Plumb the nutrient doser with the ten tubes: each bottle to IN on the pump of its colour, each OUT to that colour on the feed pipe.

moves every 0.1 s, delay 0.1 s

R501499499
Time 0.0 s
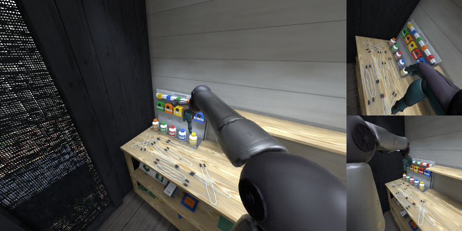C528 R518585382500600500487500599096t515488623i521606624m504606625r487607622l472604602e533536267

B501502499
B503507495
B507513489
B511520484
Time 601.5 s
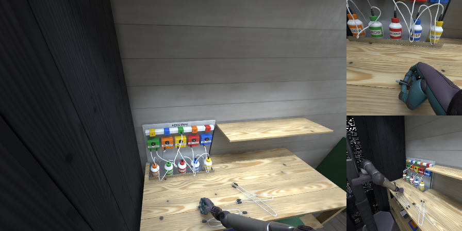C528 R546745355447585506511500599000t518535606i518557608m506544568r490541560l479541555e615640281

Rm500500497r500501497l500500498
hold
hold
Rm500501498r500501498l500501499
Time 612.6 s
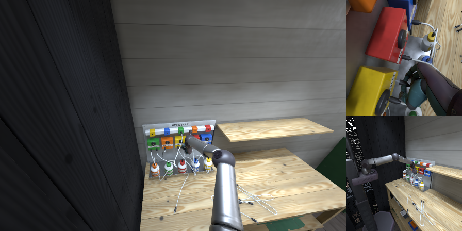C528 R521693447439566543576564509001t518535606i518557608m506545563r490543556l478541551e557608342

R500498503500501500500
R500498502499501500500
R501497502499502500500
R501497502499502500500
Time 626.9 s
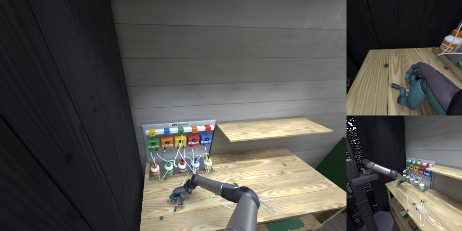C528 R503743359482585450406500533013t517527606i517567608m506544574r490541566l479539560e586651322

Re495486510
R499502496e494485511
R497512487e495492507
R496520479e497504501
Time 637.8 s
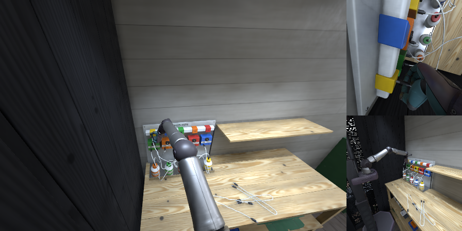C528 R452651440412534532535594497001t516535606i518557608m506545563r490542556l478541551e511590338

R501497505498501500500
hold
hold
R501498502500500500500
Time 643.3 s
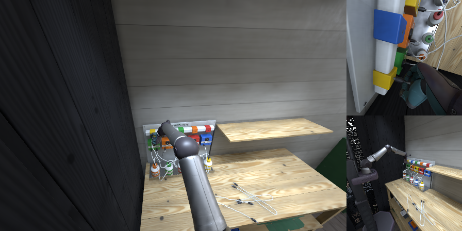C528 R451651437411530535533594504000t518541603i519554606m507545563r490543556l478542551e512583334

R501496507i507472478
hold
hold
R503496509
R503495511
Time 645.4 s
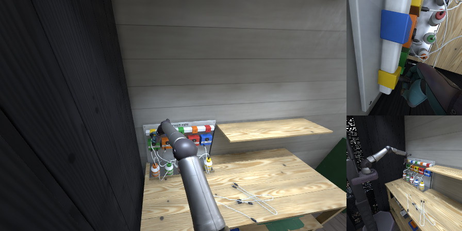C528 R450650440411529536533594504000t517544605i519552607m507545561r490543556l478542551e511586336

R503498501t502502496i501497495m500499507r500497504l501499503
Rt501487501i499511500m500499508r500498508l501498507
Rt501486501i499513500m500499512r500499508l501499505
R503498502i498511500m499499511r500500505
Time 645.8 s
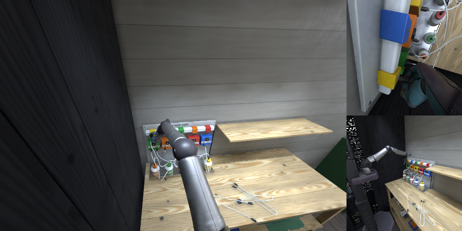C528 R450650439411529536533594504000t517542604i519554608m507544565r490540560l478540554e511585335

Ri499506499m499500509l500500502
Rm499501507r500500501
Rm500502507l500500502
hold
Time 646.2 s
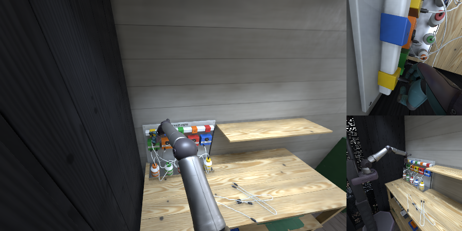C528 R450650440411530536533594504010t518530606i517567608m506543573r490540565l478540558e510585336

Ri500498500
Rl500499501
Ri500497500
Ri500498500m500500501
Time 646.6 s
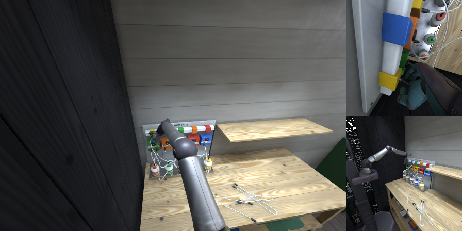C528 R450650440411530536533594504011t518529606i517566608m506544578r490540566l478539559e511586335

hold
Ri500498500
Rm499500500
Rm499500499
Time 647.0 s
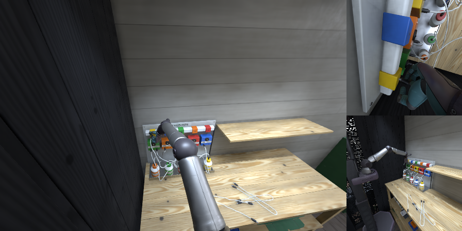C528 R450650440411530536533594504010t518530606i517565608m506544577r490540566l478539560e510586335

hold
Rm500500498
Ri500498499
Rt500503500
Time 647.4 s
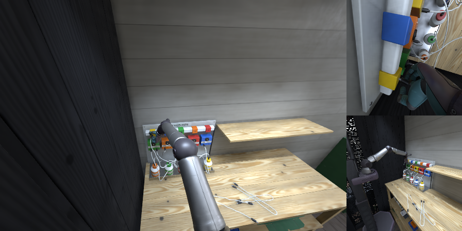C528 R450650440411529536533594504010t518530606i517565608m506544576r490540566l478539560e511586335

R501499498t500505500i500499500
R502500499
R503500499
R503501499
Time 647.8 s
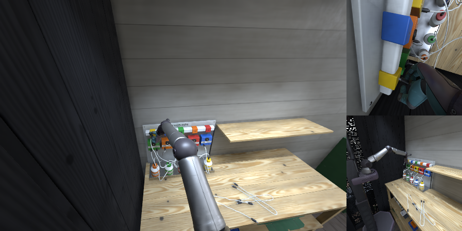C528 R450650439411529535533594504006t518533606i517565608m506544574r490540566l478539560e511585335

R503501499t500501500
R503501499t500498499i501498499
R503500499t501504497i502492496m500500498r500500498l501501499
Rt501512493i503485492m501500497r500500497l501501497
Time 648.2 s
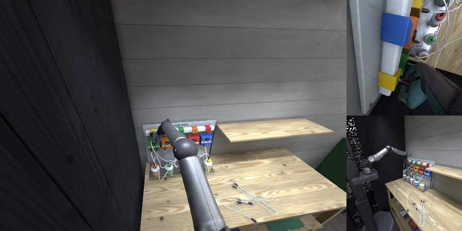C528 R451651440411529535533594504004t518535606i518564608m506544574r490540566l478539560e511586335

Rt502519488i503480488m501500497
Rt502518490i503483490m500500497r500500497
Rt502518490i503483490m500500497r500500497l500500498
Rm500500497l500500498
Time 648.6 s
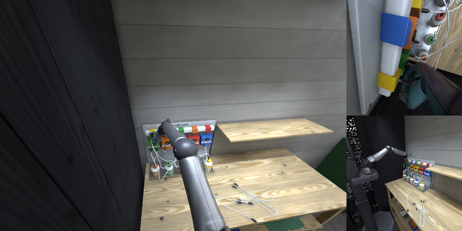C528 R451651439411529535533594504000t518537604i520559606m507544571r490540563l479540557e511586335

Rm500500497r500500497l501501498
Ri504482489m500500497r500500497l501501498
hold
R502499499500499500500m500500497r500501497l500500498
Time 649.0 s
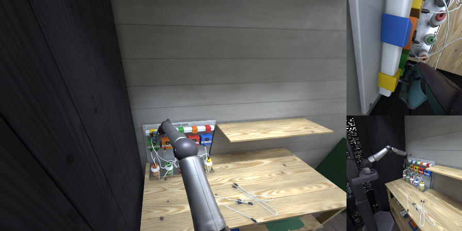C528 R451651440411529536533594504000t518538605i518560606m506544566r490540559l479541554e511586335

R502499500498496500500
R503498501496494500500m500501498l500500498
R502498503495496500500
R501497504494499500500m500501499r499501499l500501499
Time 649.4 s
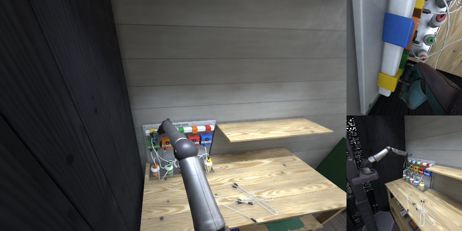C528 R451651440410531531533594503000t517538605i518560606m506544564r490541557l479541552e512588337

R500497506494501500500
R500497506495501499500
R500497506496501499500
R500497506
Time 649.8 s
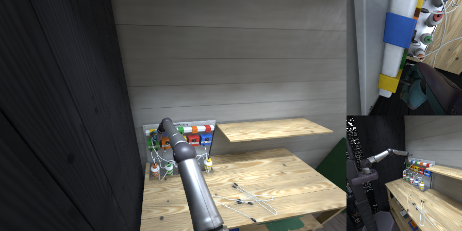C528 R451651441410534529534594496000t515538604i518560606m506545563r490542556l478541551e511595340

hold
hold
hold
hold
R502497503
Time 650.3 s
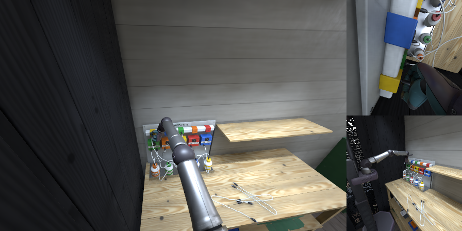C528 R451651442411535529534594494000t514539603i518560606m506545563r490542556l478541551e510599341

R502496502
R502495502
R502495503
R501495504
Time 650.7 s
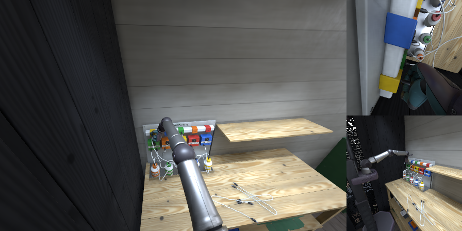C528 R451651441411535529534594494000t514539603i518560606m506545563r490542556l478541551e510598341

R501496505
hold
hold
R501496504
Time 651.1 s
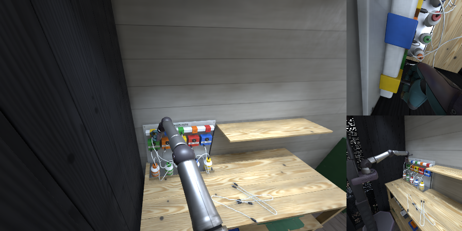C528 R451650442411535529534594494000t514539603i518560607m506545563r490542556l478541551e510600341

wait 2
R502498501506498501500
R503499497511497502500t505512493i503485492r500501500
R503499496510497502500t502504498i501494498
R503499496507498501500t499499500i500501500r500499500
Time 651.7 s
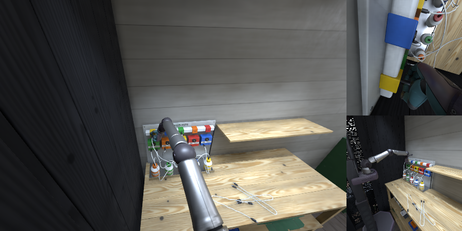C528 R451651441410532529533594499000t515538604i518560607m506545563r490542556l478541551e511595340

R503499490504502500500r500499500
R503500482503506500500t499500499
R502500481502506500500
hold
